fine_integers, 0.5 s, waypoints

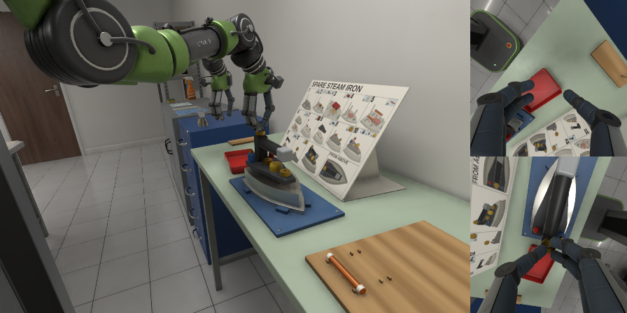R 530 58 182, -1 0 -100, -95 -33 1, 4, tips 0 -11 146, 12 10 147, -12 10 147. L 512 319 175, 0 0 -100, 79 61 0, 45, tips 0 32 146, 12 -30 147, -12 -30 147. Base. Camera 235 -558 344, 31 89 -35, 93 -35 -8
53012,5783,18220,25539,-18214,-59,359,0,-1077,14631,1151,1030,14731,-1152,954,14676,51150,31872,17532,-13813,-28214,-41,4533,0,3207,14587,1152,-3036,14663,-1151,-3036,14663,0,0,0

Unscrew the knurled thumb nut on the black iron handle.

53040,5845,18412,11619,-29201,-70,390,0,-1119,14566,1151,934,14634,-1151,988,14661,51111,31910,17542,-13809,-28205,-37,4591,0,3234,14591,1151,-3070,14669,-1152,-3070,14669,-7,-1,2
